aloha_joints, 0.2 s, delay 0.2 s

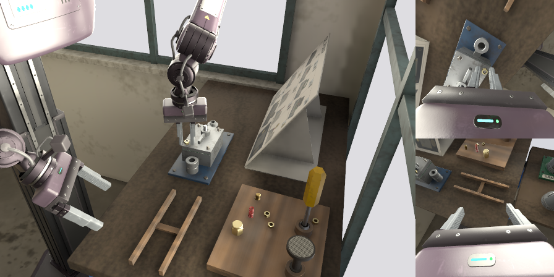R joints 44 71 -110 132 15 -34 -129, 328 -111 937, 52 44 -73, 64 -77 0, 98. L joints 75 55 -114 121 -62 -26 -79, 306 205 897, 0 0 -100, -78 -63 0, 20. Torso joints 861. Base. Camera 788 -380 1463, -46 66 -60, 82 58 0
[1.302, 0.956, -1.990, 2.115, -1.081, -0.457, -1.384, 0.18, 0.772, 1.238, -1.918, 2.304, 0.256, -0.588, -2.244, 0.89, 0.861, 0.000, 0.000, 0.000]

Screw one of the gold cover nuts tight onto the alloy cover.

[1.225, 0.979, -1.892, 2.111, -1.126, -0.468, -0.477, 0.18, 0.773, 1.240, -1.918, 2.306, 0.254, -0.589, -2.243, 0.89, 0.860, 0.000, 0.000, 0.000]
